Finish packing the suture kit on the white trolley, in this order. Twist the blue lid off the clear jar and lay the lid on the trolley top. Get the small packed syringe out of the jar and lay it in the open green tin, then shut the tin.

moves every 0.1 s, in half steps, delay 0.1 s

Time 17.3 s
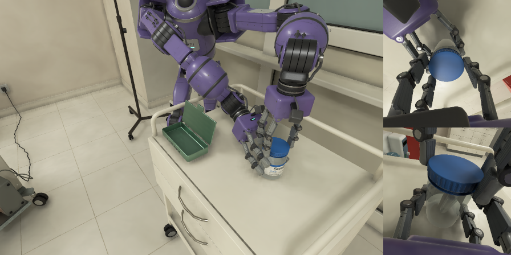C536 R558618370538532413408500460069e477549463 L558600371500600500600500510067e584538451

L498500500500454500500e500492502
L500500502500442498500
L500500502500428500500
L500500500500416500500
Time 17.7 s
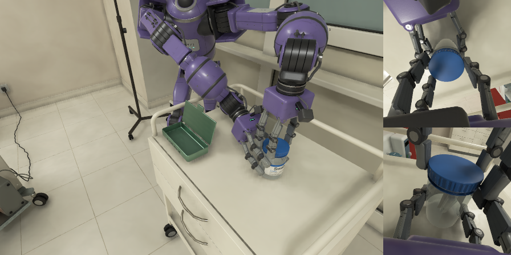C536 R558617370539532414409500459069e476549463 L558599371500600500590500543067e584537451

L500500500500406500500
L500500502500402498500e500492502
L500500502500402498500
L500500500500402500500
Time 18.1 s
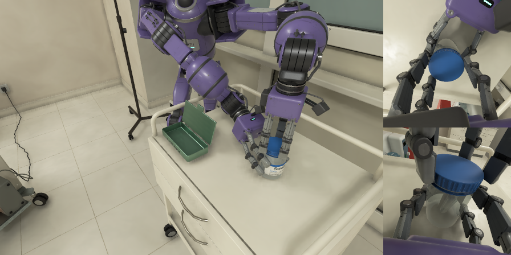C536 R558617370538532413408500460069e477549463 L557599371500600500541500591067e584537451

L500500500500400500500
L500500500502400498500e494494499
L500500500502400498500
L500500502500400498500
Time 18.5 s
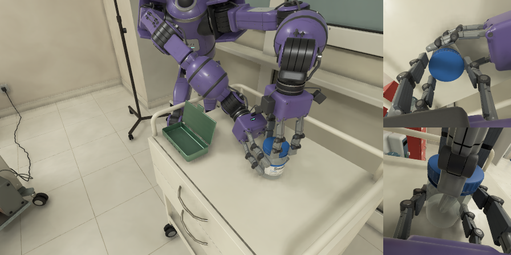C536 R558618370538532413408500460069e477549463 L557599371500600500468500595067e584536451

L500500502500402500500
L500500500502402500500e494492499
L500500500502400500500
L500502500502400500500
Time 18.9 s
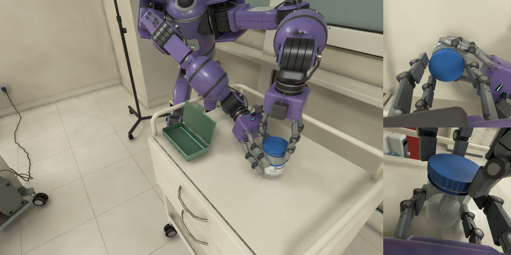C536 R558617370538532413408500460069e477549463 L557599371500600500412500548067e584535451

L500500500502402500500
L500502500502402500500e496496499
L500502500502400500500
L500502500500400500500
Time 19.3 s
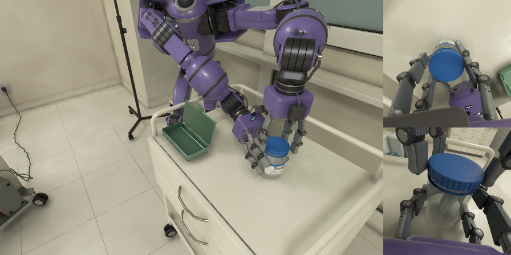C536 R558618370538532413408500460069e477549463 L557599370500600500403500476067e583535451

L500502500500402500500e498492500
L500502500502402500500
L500502500502400500500
L500502502500400500500
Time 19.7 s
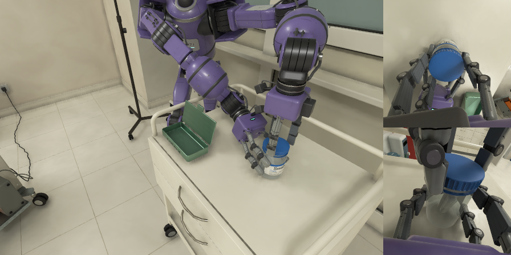C536 R558618370538532413408500460069e477549463 L557599370500600500445500417067e582533451

L500502502500402500500
L500502500500404500500e498494500
L500502500500408500500
L500502500500416500500
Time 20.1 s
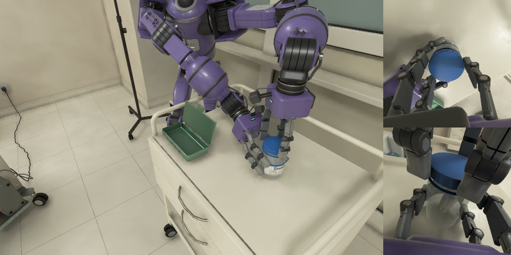C536 R557617370538532413408500460069e477549463 L558599370500600500515500401067e582533451

L500502500500434500500
L500500500500452500500
L500498500500474500500e500492502
L500494500
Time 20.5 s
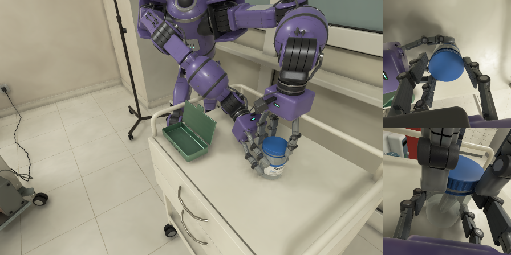C536 R557618370538532413408500460069e477549463 L558599370500600500557500418067e582533451

hold
L498496500500500500500
hold
hold
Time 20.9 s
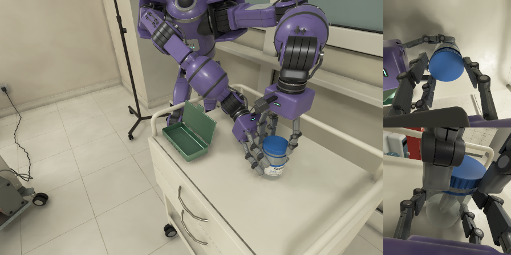C536 R558618370538532413408500460069e477549463 L558598370500600500558500418067e582532451

L500492500
L498486502
L486478500500506500500
L468476497500514500500
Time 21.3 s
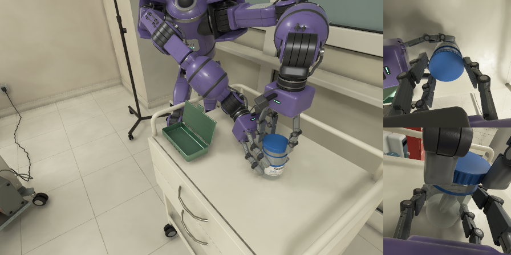C536 R558618370538532413408500460069e477549463 L557596370500600500557500418067e582531451

L442478495500526500500
L424488495500534500500
L412508493500538500500
L410530492500538500500e447512478
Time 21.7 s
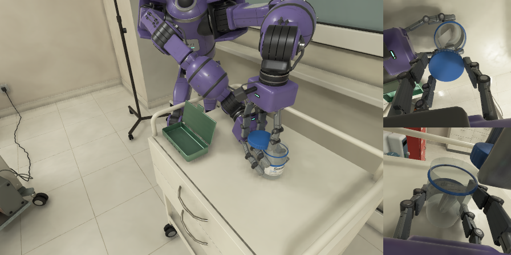C536 R558618370538532413408500460069e477549463 L544592369500600500539500408067e576530448

R500494498498500500500 L416554495500538500500e450518480
R500488498496500501500 L426570495500536500500
R502478498490498502500 L438582495500528500500
R505468497485496506500 L448584496500520502500
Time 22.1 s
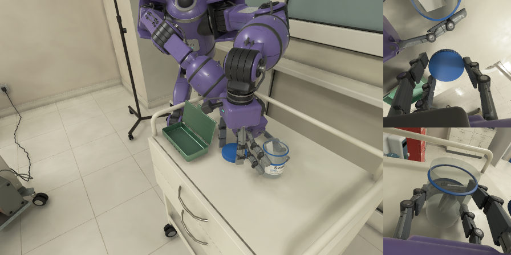C536 R558616370538530412408498460069e477549463 L526605368501600501512501401067e564535444

R506462499480492509500 L460576498498510502500
R510458503476490514500 L472566500
R511460510473490518500 L484548500
R511460510473488520500e490488499 L492534499500500500500
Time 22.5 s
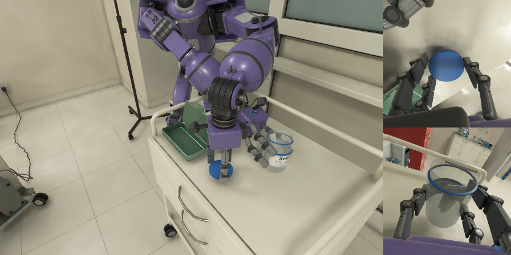C536 R559608370541520411412484456069e477546463 L518621368500600500506500400067e558544441

R510462512475488520500e490490497 L496518499
R508468511474488522500 L498510502500500500521
R512476514478486525500e498486498
R514484516482486526500e488490496 L502502500
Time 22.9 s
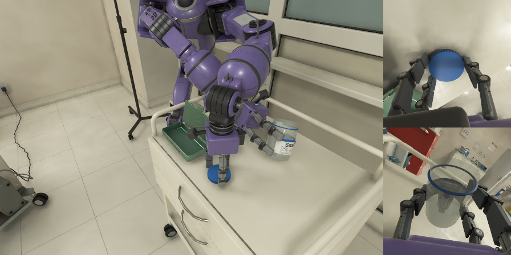C536 R561600373547510412421460454069e477543463 L517624368500600500506500400067e556547441

R512492516484488528500e492484501
R511498518485486530500e498484500
R513506520489486533500e494484499
R509510520489488531500e500482502 L500498500
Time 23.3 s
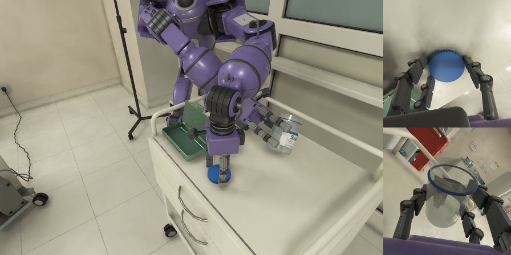C536 R564599377553511416437439452069e475540463 L518624368500600500506500400079e556547441

R509514520491486531500e502482502 L498490500
R507518521495486534500e498484500 L500480500
R503526521497488534500e490490499 L502466500500504500500
R503530521497488532500e496492499 L506452501500510500500
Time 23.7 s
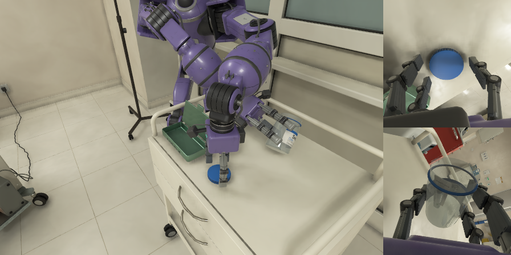C536 R566602381558520421459423451069e475536463 L518622368500600500505500400088e556546441

R502528516497488530500e504488503 L516436502500518500500
R502522514498490526500e506488503 L528424504500524500500
R500514510499494518500e504494501 L544416505500524500500
R501512508498494514500e502498500 L555416508502524500500e540456516
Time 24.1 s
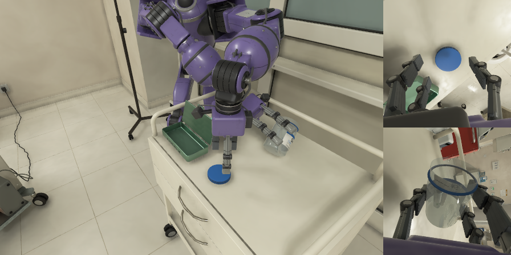C536 R566608385559531425480416450069e475534463 L522607368500600499491499400088e561539442

R502504502484490524500e506494503 L563414510502526500500e543456521
R500500500467482542500e504496503 L567416512500526500500e548458519
R500500500453474560500e500500500 L570424517500526500500e551464524
R500500500443468572500e508494503 L571434523502526500500e550466528
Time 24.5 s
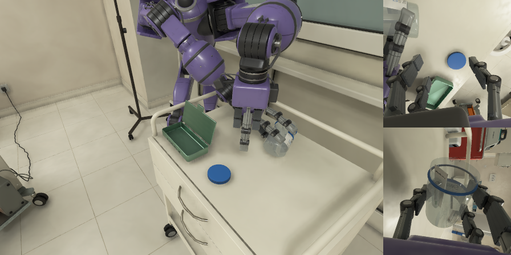C536 R566609385559532426507407465069e476533464 L536588371500600499472499404088e571530446

R500500500440466578500e525484510 L576452534502524500500e563478536
R502500500438466578500 L580468547500524498500e576484544
R502500500438466578500e555474525 L582484557500526498500
R500498500443470572500e534482517 L581498565502526500462
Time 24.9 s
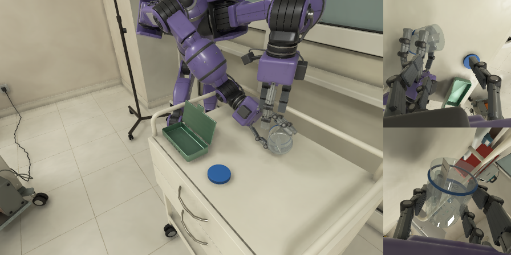C536 R567609385559532426562423516069e481530466 L553579379500600499454499411088e585524454

R498500500465482545500 L576510572502524500500
R500500500487494516500e502500500 L568516575502524500500
L558524582502526500500
L550530586502526500500
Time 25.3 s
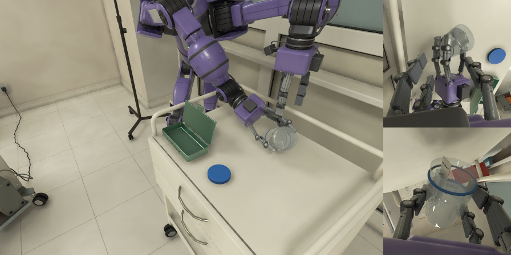C536 R567609385558533426577449538069e485528468 L569581395500600499438499422064e604524469

L540530581502524500500
L530524567502524500500
R500500500500500500500 L519520549502520500500
L512512530502512500500
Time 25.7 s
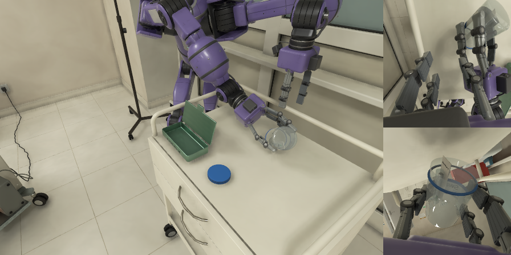C536 R566609385559533426577448538069e485528468 L577587411500600499424500435050e616525484

L506506513502506500500
hold
hold
L500500500
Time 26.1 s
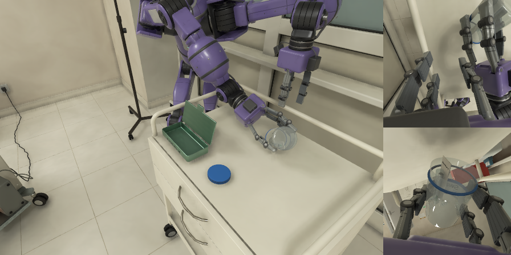C536 R566609385559533426577448538069e485528468 L578588414500600500421500438050e619525488

R500500502505502495500
R499498504527514466500
R501498506550528435500
R499496506563534420500
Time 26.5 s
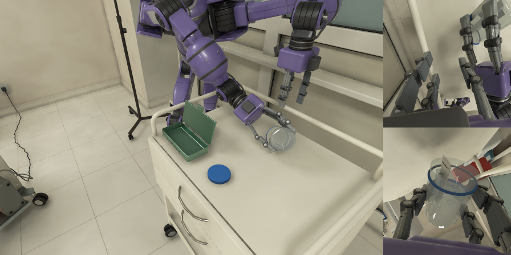C536 R567609386558533426569431524069e482529467 L578588414500600500421500438050e619525488

R499496506565534419500
R499494504563534417500
R501496506563536417500
R501496506565536419500
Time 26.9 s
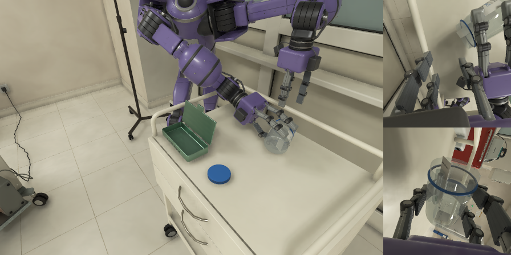C536 R567608387558533426514406469069e467539461 L578588414500600500421500438050e619525488

R501496506558532424500
R499498504535520453500
R498500500506504489500
R502500500471484532500
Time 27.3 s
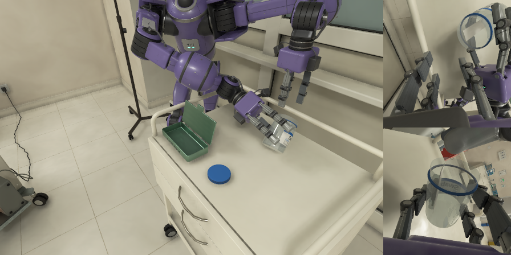C536 R567607388558533426466426441069e458552459 L578588414500600500421500438050e619525488

R504500503441470566500
R502498502427466580500
R500498500423468581500
R498500498421472579500
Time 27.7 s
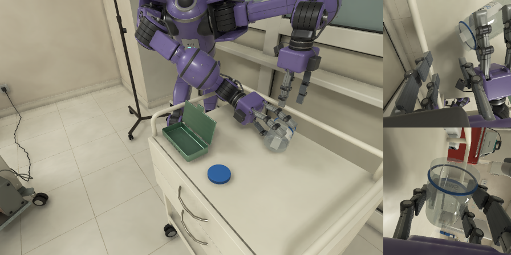C536 R567607389560528425517404479069e464544460 L578588414500600500421500438050e619525488

R500500498419474579500
R500498500419478581500
R500496500426482574500
R500496500455490546500
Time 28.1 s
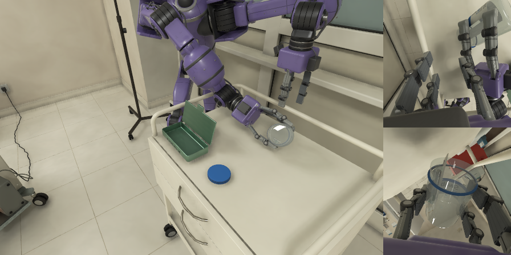C536 R567607388561517423567437539069e478535464 L578588414500600500421500438050e619525488

R500500500485498516500
hold
hold
R498500498518500487500
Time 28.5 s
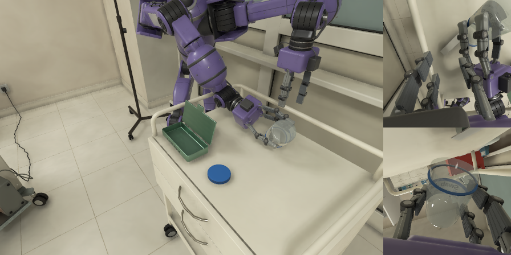C536 R567607388561516422573452548069e484533467 L578588414500600500421500438050e619525488

R495502495539500471500
R489502492552502463500
R489502494559506460500
R489500494565510461500
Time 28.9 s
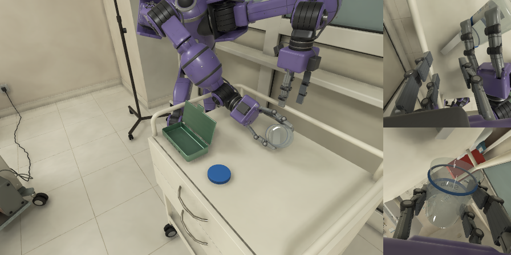C536 R565607387564525427561426529069e476533464 L578588414500600500421500438050e619525488

R486500496569514460500
R484500496568520462500
R482500497566526464500
R482498501562532467500
